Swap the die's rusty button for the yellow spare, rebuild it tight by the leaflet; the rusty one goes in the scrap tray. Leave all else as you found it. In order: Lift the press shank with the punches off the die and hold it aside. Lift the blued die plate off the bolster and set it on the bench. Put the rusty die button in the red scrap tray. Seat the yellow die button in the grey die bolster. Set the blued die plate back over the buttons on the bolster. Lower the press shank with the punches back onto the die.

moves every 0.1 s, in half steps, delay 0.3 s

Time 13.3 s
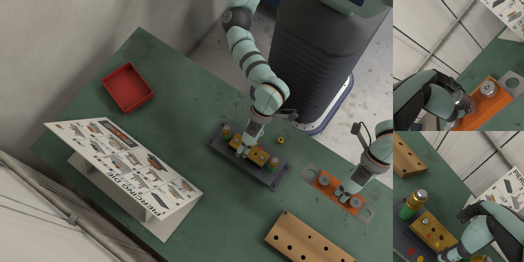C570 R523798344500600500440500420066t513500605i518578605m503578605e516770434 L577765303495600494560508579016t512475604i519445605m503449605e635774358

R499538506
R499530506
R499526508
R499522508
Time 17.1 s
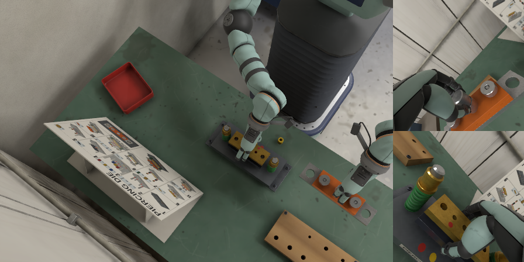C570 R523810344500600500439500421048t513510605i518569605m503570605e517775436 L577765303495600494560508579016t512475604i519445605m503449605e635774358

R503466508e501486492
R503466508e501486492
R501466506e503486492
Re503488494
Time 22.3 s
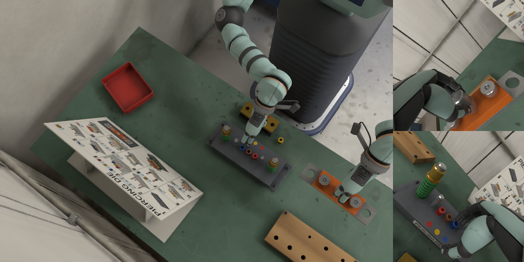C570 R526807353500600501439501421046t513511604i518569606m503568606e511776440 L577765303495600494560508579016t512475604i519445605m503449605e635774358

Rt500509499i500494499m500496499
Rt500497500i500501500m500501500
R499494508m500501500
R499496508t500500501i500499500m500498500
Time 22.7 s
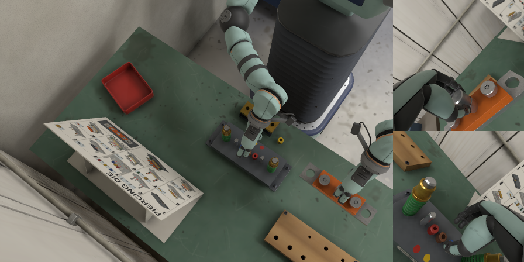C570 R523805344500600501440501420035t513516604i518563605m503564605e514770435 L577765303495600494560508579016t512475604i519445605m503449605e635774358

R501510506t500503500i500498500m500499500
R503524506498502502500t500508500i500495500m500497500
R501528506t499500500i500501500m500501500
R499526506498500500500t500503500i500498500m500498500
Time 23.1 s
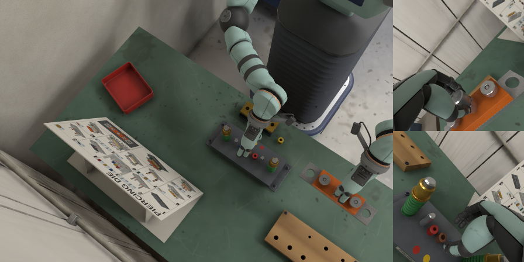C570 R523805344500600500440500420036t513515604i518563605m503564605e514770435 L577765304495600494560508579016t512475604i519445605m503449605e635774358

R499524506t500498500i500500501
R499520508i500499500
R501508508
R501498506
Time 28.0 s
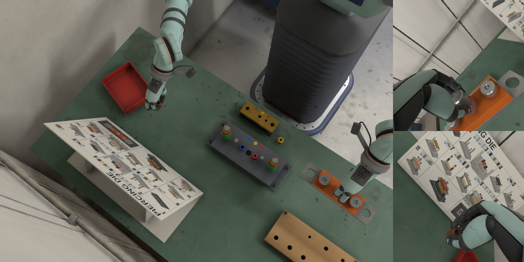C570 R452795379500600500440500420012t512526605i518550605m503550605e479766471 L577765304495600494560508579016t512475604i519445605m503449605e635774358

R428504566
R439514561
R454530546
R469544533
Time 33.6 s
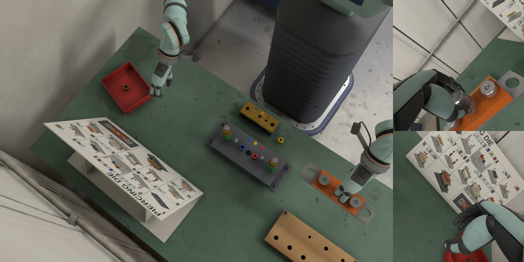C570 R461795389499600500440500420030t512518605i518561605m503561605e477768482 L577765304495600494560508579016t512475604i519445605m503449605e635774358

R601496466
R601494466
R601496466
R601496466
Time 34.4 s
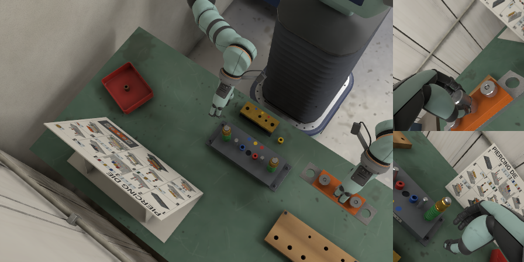C570 R506796372500600500440500420030t512518605i518561605m503561605e491773457 L577765304495600494560508579016t512475604i519445605m503449605e635774358

R597512468
R593524470
R580536477
R564546483e546502476
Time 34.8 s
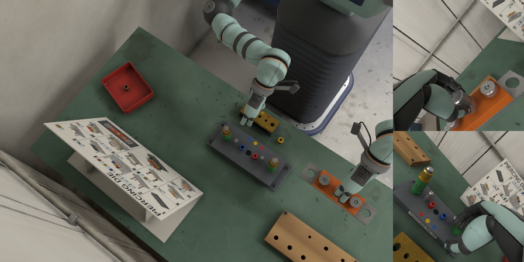C570 R528796363500600501440500420030t512518605i518561605m503561605e504773444 L577765304495600494560508579016t512475604i519445605m503449605e635774358

R541540489
R524528496
R512512503
hold
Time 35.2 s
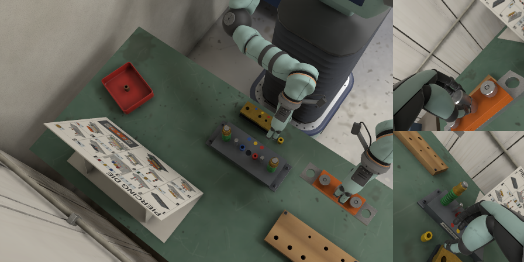C570 R546805357499600501440500420030t512518605i518561605m503561605e517774436 L577765303495600494560508579016t512475604i519445605m503449605e635774358

hold
R499496506
R499498506i500499500
R501508506
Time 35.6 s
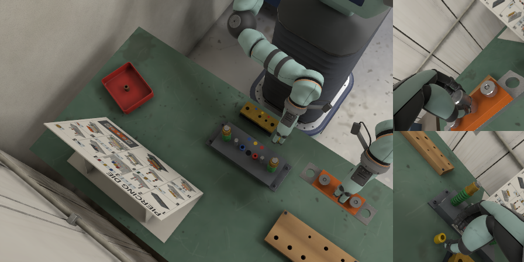C570 R550809355500600500440500420030t512518605i518561605m503561605e520775435 L577765304495600494560508579016t512475604i519445605m503449605e635774358

R499520506
R499526506
R499524506
R499522506
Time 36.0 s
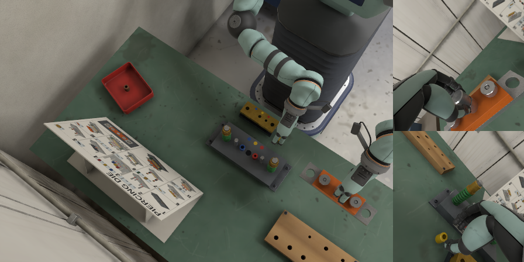C570 R550812355500600500440500420030t512518605i518560605m503561605e520775435 L577765304495600494560508579016t512475604i519445605m503449605e635774358

R499520506
R499518506
R499514506
R499506506
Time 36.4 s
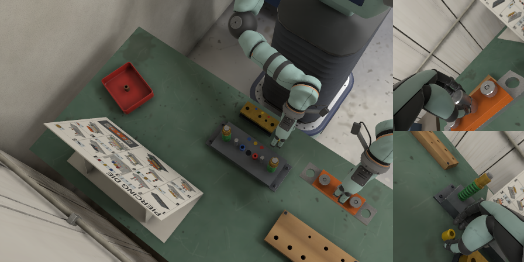C570 R550818355500600500440500420030t512518605i518560605m503561605e521777436 L577765304495600494560508579016t512475604i519445605m503449605e635774358

hold
R501496506
Rt500504499i500498500m501497500
Rt500507499i500496500m501495500
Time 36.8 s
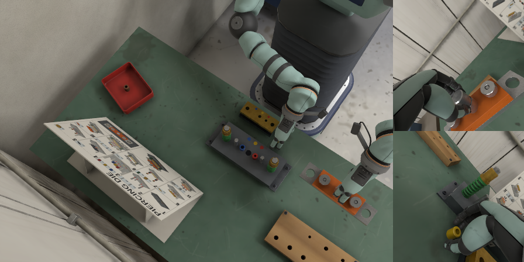C570 R550822355500600500440500420030t512518605i518560605m503561605e521778437 L577765304495600494560508579016t512475604i519445605m503449605e635774358

Rt500506500
Ri500496500m500495500
Rt500503500i500496500m500495500
Rt500504500i500496500m500495500
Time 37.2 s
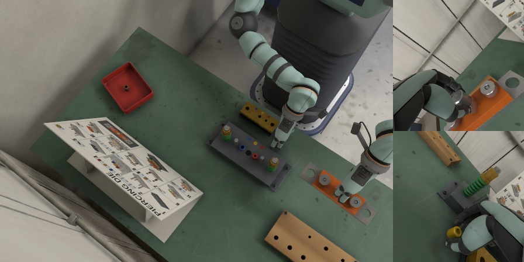C570 R550822355500600500440500420023t512522604i518558605m504558605e521778437 L577765304495600494560508579016t512475604i519445605m503449605e635774358

Rt500505500i500496500m500495500
R499494506i500496500m500495500
Rt500499500i500496500m500500499
Rt500504499i500499500m500499499
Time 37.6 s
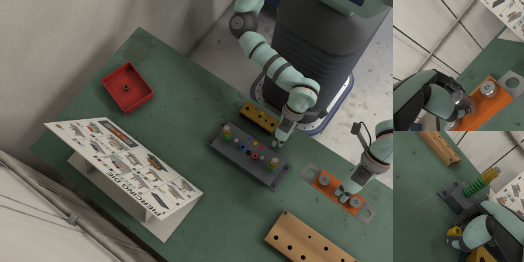C570 R550822355500600500440500420014t512526605i518553605m504552605e521778437 L577765304495600494560508579016t512475604i519445605m503449605e635774358

Rt501509498i499497499m500498499
Rt501510497
Rt501508498m500497499
Rt500506498m500496499
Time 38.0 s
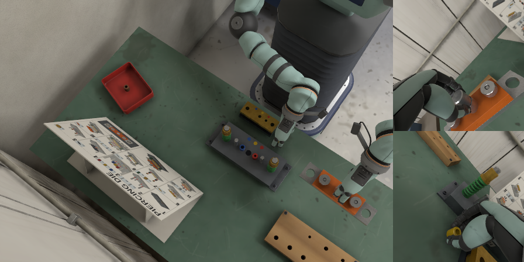C570 R550822355500600500440500420013t512526605i518551606m504551605e521778437 L577765304495600494560508579016t512475604i519445605m503449605e635774358

hold
hold
hold
hold
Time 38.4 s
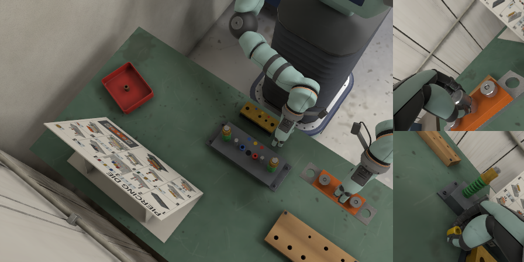C570 R550822355500600500440500420012t513528605i517552606m503551606e521778437 L577765304495600494560508579016t512475604i519445605m503449605e635774358

R499494506
hold
hold
R499480506
R497464506
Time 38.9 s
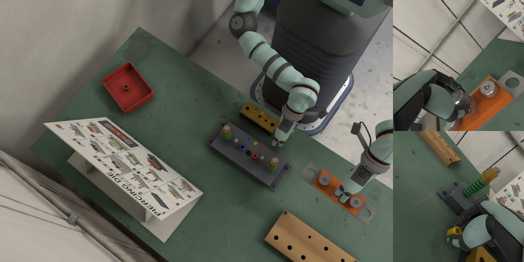C570 R550822355500600500440500420012t513527605i517552605m503551606e521778437 L577765304495600494560508579016t512475604i519445605m503449605e635774358

R488462501
R476466496e487478491
R461470491e481474492
R445474483e478474494
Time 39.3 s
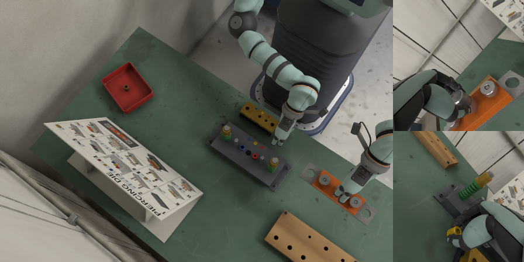C570 R549817355500600500440500420012t513527605i517552605m503551606e521778437 L577765304495600494560508579016t512475604i519445605m503448605e635774358

R432472478e478472494
R428472478e480470494
R435474480498500502500e484472495
R449478486e491478493
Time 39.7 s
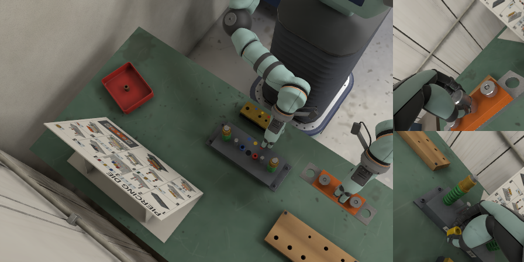C570 R539812351500600500440500420012t513527605i517552605m503551606e516773436 L577765304495600494560508579016t512475604i519445605m503449605e635774358

R464488493t499507498i500495498e497486494
R476500498
R488510503
R497516506t499506498i500497499
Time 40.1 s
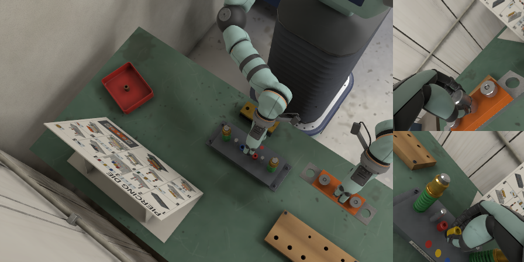C570 R526808345500600500440500420012t513527605i517552605m503551606e512768435 L577765304495600494560508579016t512475604i519445605m503449605e635774358

R501510506
hold
hold
hold
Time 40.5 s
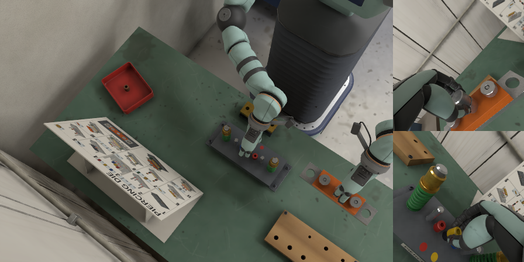C570 R524812344499600500440500420012t512527604i518551605m503551606e512768435 L577765304495600494560508579016t512475604i519445605m503449605e635774358

R501498506
R499502506
R499502506t501507498
R501502508
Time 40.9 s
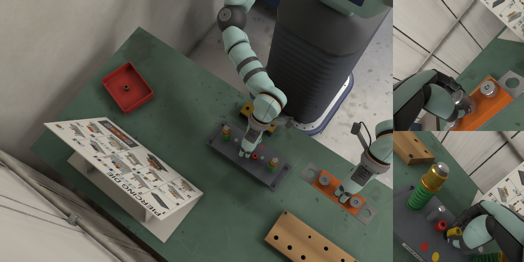C570 R524812344499600500440499420012t511527604i518551605m503551606e512768435 L577765304495600494560508579016t512475604i519445605m503449605e635774358

R501502508
R501500506
R501500506
hold
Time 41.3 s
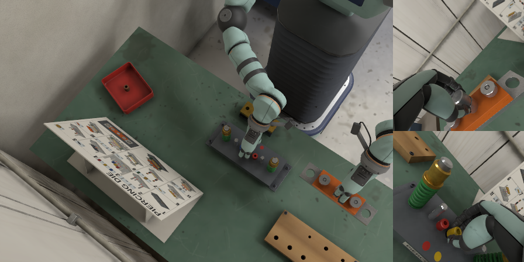C570 R524814344499600500440499420011t512527604i518551605m503551606e512769435 L577765303495600494560508579016t512475604i519445605m503449605e635774358

R499496506
R499496506
hold
hold
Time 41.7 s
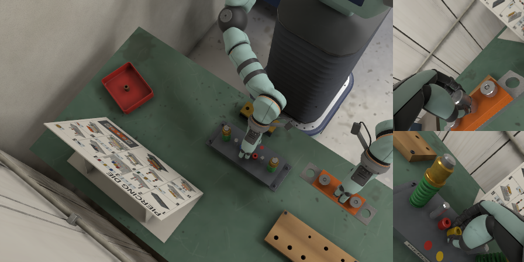C570 R524815344499600500440499420011t512527604i518551605m503551606e513769435 L577765304495600494560508579016t512475604i519445605m503449605e635774358

R501496508
Rt500505499i500498499
Rt500502500i500499500m500499500
Rt500499500i500501500m500501500
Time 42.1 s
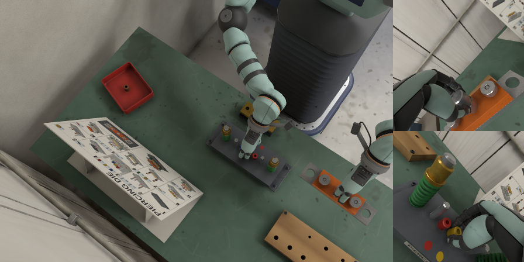C570 R524815344499600500440499420011t512527604i518551605m503551606e513769435 L577765304495600494560508579016t512475604i519445605m503449605e635774358

Rt500499500m500502500
R499496506t500498500i500502500m500502500
Rt500498500i500503500m500503500
Rt500494500i500506500m500508500
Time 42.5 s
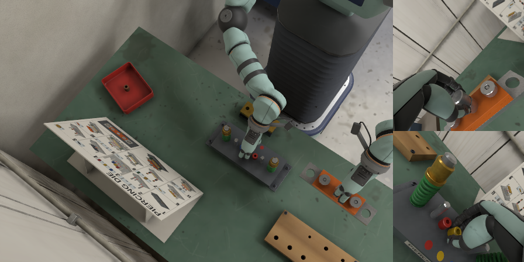C570 R524816344499600500440499420014t512526605i518552605m503552606e513769435 L577765304495600494560508579016t512475604i519445605m503449605e635774358

Rt500490499i500507500m500511499
Rt501490499m500511499
Rt501491500m500506500
Rt501496500m500500501
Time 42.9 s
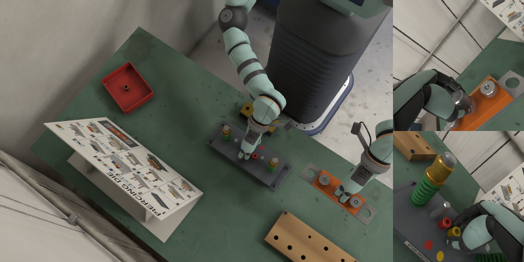C570 R524816344499600500440499420021t512523604i518557605m503556606e513769435 L577765304495600494560508579016t512475604i519445605m503449605e635774358

Rt500501500m500497500
Rt500503500
Rm500497500
Rm500499500
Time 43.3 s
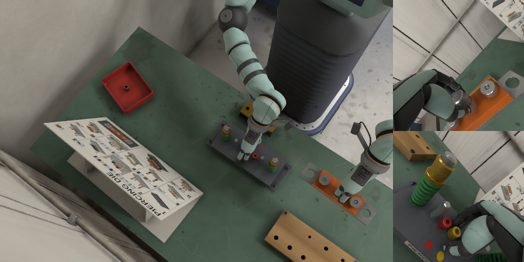C570 R524816344499600500440499420036t513514604i518560605m503564605e513769435 L577765304495600494560508579016t512475604i519445605m503449605e635774358

R501492506t500502500i500499500
R501476506t500507499i500496499m500498499
R501460508t500508499i500495499
R501458512t500499500i500502500m500501500
R504464520t500496501
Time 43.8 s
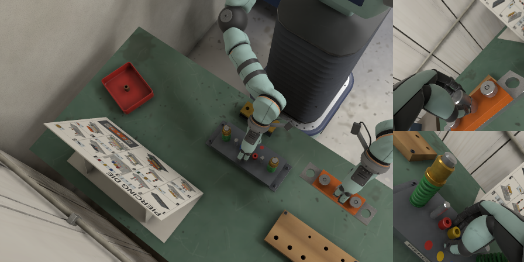C570 R524815344499600500440500420031t513517604i518560605m503561605e513769435 L577765304495600494560508579016t512475604i519445605m503449605e635774358

R511478537i500504501
R516488554t500495501i500504501m500503501e476516522
R522494574t500491500i500509500m500508500e471524534
R527496589t500486500i500513500m500513500e473532540
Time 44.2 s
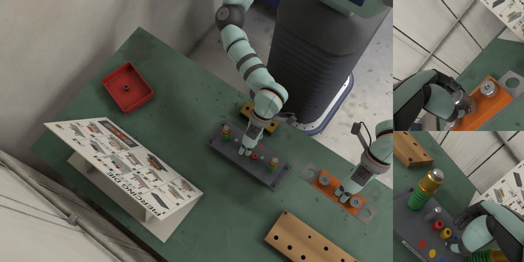C570 R524808347499600500440499420029t513519604i518560605m503561605e511768436 L577765303495600494560508579016t512475604i519445605m503449605e635774358

R529496589t500485500i500515500m500515500
R527496581502500498500t500489500
R521496564
R514498545
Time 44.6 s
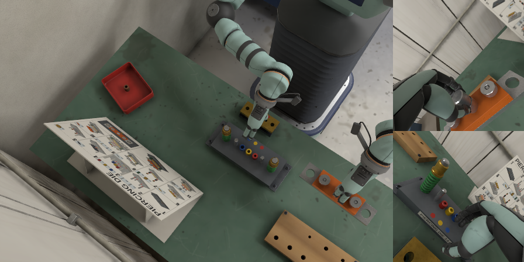C570 R529807362499600499440498420050t513509605i518571605m503571605e504774444 L577765304495600494560508579016t512475604i519445605m503448605e635774358

R508498527
hold
hold
R499494506
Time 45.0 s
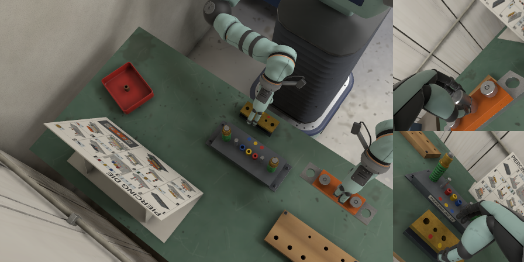C570 R533808374500600499440499420066t513500605i518579605m503579605e501780450 L577765304495600494560508579016t512475604i519445605m503449605e635774358

hold
R501498506
R501512506
R501526506500502500500
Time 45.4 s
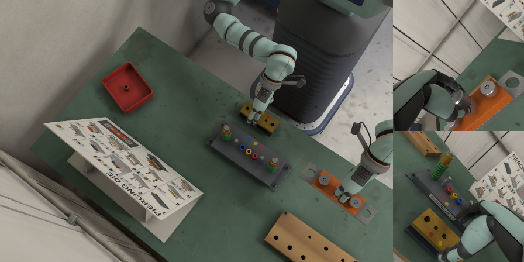C570 R533808374500600500440500420066t513500604i518579605m503579605e501780451 L577765303495600494560508579016t512475604i519445605m503449605e635774358

R501532506
R501532506
R499530506
R499524506
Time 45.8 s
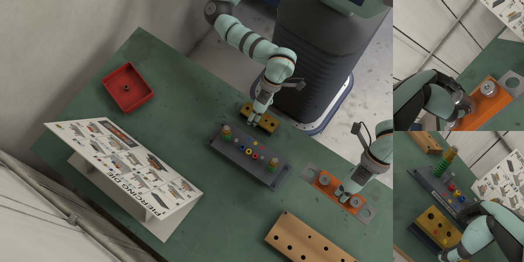C570 R533812374500600500439500421066t513500604i518579605m503579605e502781451 L577765304495600494560508579016t512475604i519445605m503449605e635774358

R499522506
R501520506e500500500
hold
R499498506
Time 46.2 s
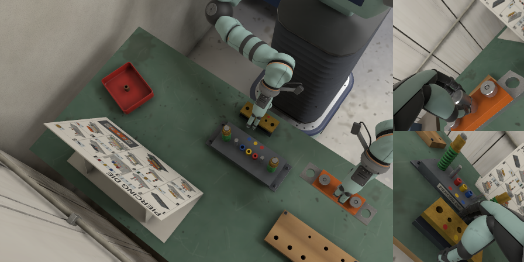C570 R533819374500600500439500421066t513500604i518579605m503579605e503784453 L577765304495600494560508579016t512475604i519445605m503449605e635774358

hold
Rt500505500i500496500m500495500
hold
Rt500505500i500496500m500495500
Rt500505500i500496500m500495500
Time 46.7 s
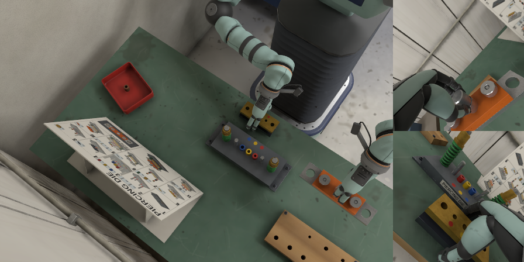C570 R533822374500600500439500421066t513500604i518579605m503579605e503784454 L577765304495600494560508579016t512475604i519445605m503449605e635774358

Rt500505500i500496500m500495500
Rt500505500i500496500m500495500
Rt500504500i500495500m500501500
Rt500507500m500497499
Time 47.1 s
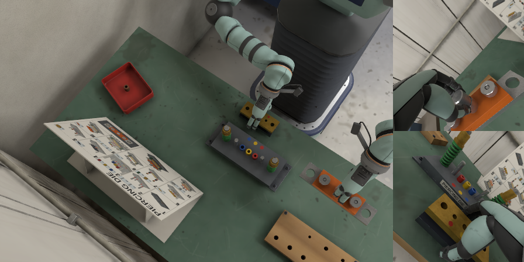C570 R533822374500600500439500421056t513505604i518574605m503573605e503784454 L577765304495600494560508579016t512475604i519445605m503449605e635774358

Rt501523497i499486499m500492499
Rt503536490i499476496m500486497
Rt503539488i499473495m500485497
Rt504540486i499472493m501483496
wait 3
R499486506
R499476506
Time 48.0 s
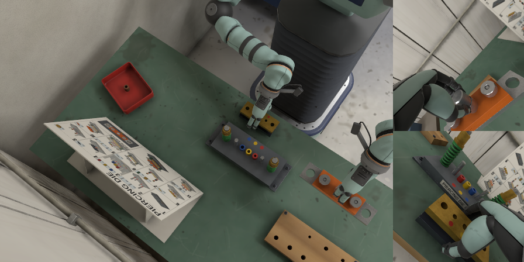C570 R533822374500600500439500421048t513511605i517570605m504571605e503784454 L577765303495600494560508579016t512475604i519445605m503449605e635774358

R502462504
R502448502
R503428492
R504420478
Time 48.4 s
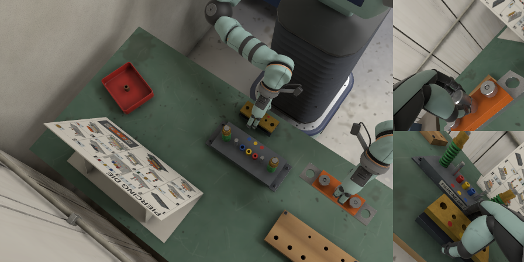C570 R533821374500600501439501421048t513510605i517570605m504571605e502784454 L577765303495600494560508579016t512475604i519445605m503448605e635774358

R506424458
R505434442
R493446439e518450453
R479460442498498500500e513452463
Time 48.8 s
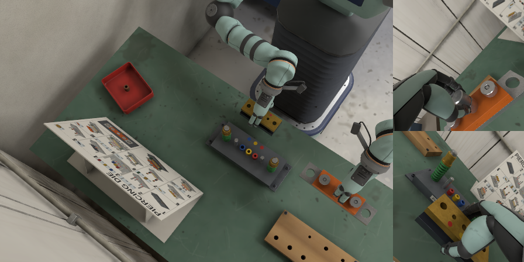C570 R534808369500600500439500421048t513510605i517570605m504570605e503780449 L577765304495600494560508579016t512475604i519445605m503449605e635774358

R467472445e511458471
R458480450e512464475
R463484461e512472479
R474488474e511478483
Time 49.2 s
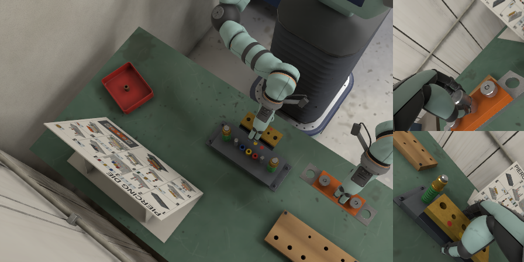C570 R531800355500600501440501420048t514510605i517570605m504570605e508771439 L577765303495600494560508579016t512475604i519445605m503449605e635774358

R483494487e509488489
R492498497e508494495
R498496504e506496497
Rt502540486i500473494e504496496
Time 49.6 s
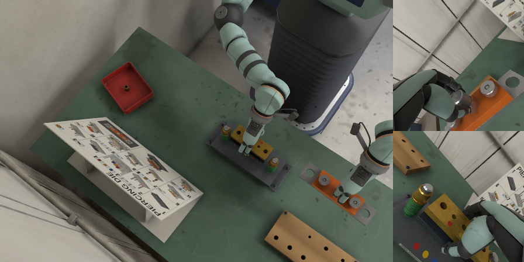C570 R524800345501600501440501420048t514510605i517570605m504570605e510765435 L577765303495600494560508579016t512475604i519445605m503449605e635774358

hold
hold
hold
hold
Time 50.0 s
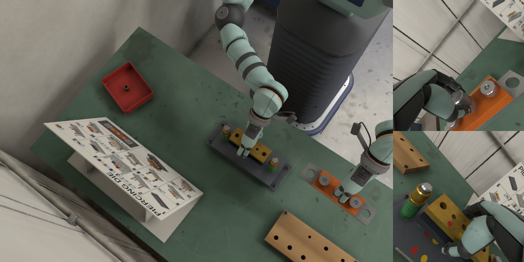C570 R523802344500600500440501420048t513510605i518570605m504570605e511765434 L577765303495600494560508579016t512475604i519445605m503449605e635774358

hold
hold
R501490510498502500500
R501496510
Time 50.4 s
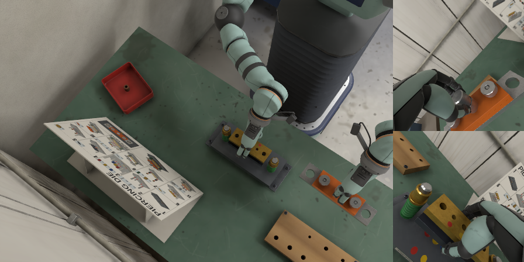C570 R523802344500600500440500420048t513510605i518570605m504571605e511765434 L577765303495600494560508579016t512475604i519445605m503449605e635774358

R501496510
R501494508
R501494508
R501496508
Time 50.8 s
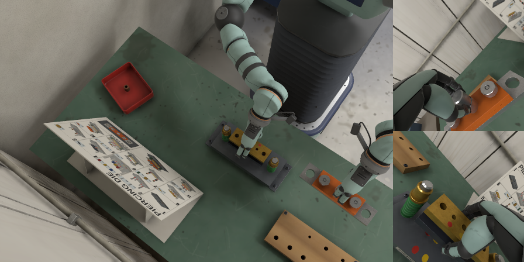C570 R523804345500600500439500421048t513510605i518570605m504571605e510766435 L577765303495600494560508579016t512475604i519445605m503449605e635774358

R501496508
R501496508
R501496508
R501496508
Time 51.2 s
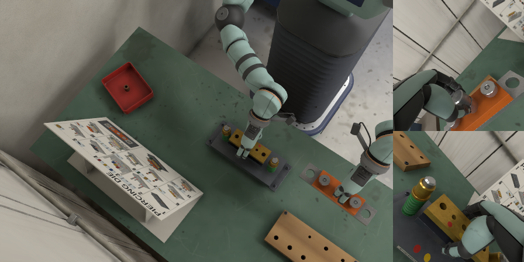C570 R523806345500600500439500421048t513510605i518570605m504571605e511767435 L577765303495600494560508579016t512475604i519445605m503449605e635774358

R501496508
R501496508
R501496508
R501496508
